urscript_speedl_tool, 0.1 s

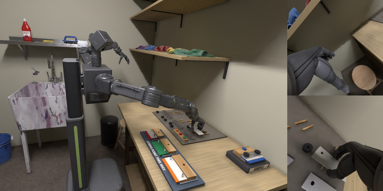R 383 516 907, 1 100 0, 94 -1 34, 35, tips 12 15 104, 20 62 105, 5 62 105, -8 34 49, -18 34 44. L -193 187 1600, 0 100 0, -92 0 -40, 81, tips 13 10 103, 18 -89 104, 3 -90 105, -11 -90 102, -24 -88 86. Base. Camera 559, 2 31 95, 100 -6 0

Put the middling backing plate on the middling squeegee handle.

speedl(in_tool([-0.042, -0.121, -0.157, 0.00, 0.00, 0.00]), a=5) # right
rq_move(193) # right
set_thumb([0.000, 0.000, 0.000]) # right
set_index([0.000, 0.000, 0.000]) # right
set_middle([0.000, 0.000, 0.000]) # right
set_ring([0.000, 0.000, 0.000]) # right
set_little([0.000, 0.000, 0.000]) # right
speedl(in_tool([0.000, 0.000, 0.000, 0.00, 0.00, 0.00]), a=5) # left
rq_move(0) # left
set_thumb([0.000, 0.000, 0.000]) # left
set_index([0.000, 0.000, 0.000]) # left
set_middle([0.000, 0.000, 0.000]) # left
set_ring([0.000, 0.000, 0.000]) # left
set_little([0.000, 0.000, 0.000]) # left
set_base([0.000, 0.000, 0.00])
